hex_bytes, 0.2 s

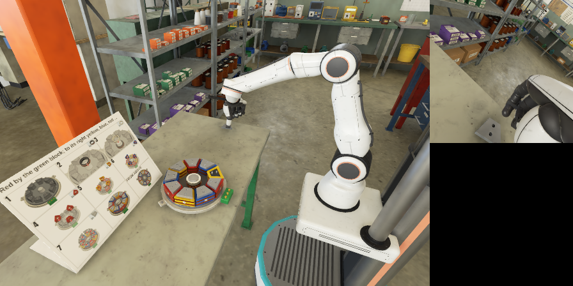R 79 635 1075, -1 100 2, 19 -2 98, 34, tips 22 28 161, 22 105 162, 9 62 105, -14 57 94, -30 56 85. Base. Camera 660, 0 58 81, 100 0 0

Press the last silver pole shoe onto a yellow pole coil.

800800800800800800C08800800800800800800800800800800800800800800800800800800
